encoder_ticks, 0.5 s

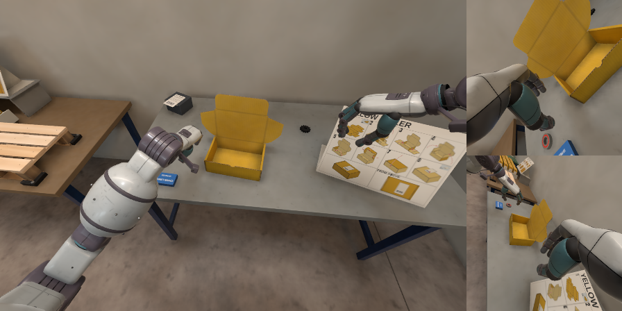R joints 51 79 -31 121 94 -55 -14, 578 -323 1121, 9 9 -99, 65 75 13, 30, tips 21 33 153, 30 83 154, 6 83 155. L joints 30 32 -22 127 9 -80 11, 639 207 960, 29 25 -92, -92 34 -19, 70, tips 21 -13 153, 30 -103 154, 5 -103 154. Torso joints 525. Base. Head 3 49. Camera 159 4 1497, 65 4 -76, 6 -100 0
2630,2943,1698,3427,3117,1417,1885,30,21,33,153,30,83,154,6,83,155,2389,2414,1796,3495,2154,1139,2169,70,21,-13,153,30,-103,154,5,-103,154,525,0,0,2048,2087,2608

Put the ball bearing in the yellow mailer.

2585,3092,1716,3444,3196,1515,1917,30,22,32,153,30,83,155,6,83,155,2377,2389,1892,3439,2141,1074,2292,70,21,-12,153,30,-103,154,5,-103,154,526,0,0,2048,2087,2608
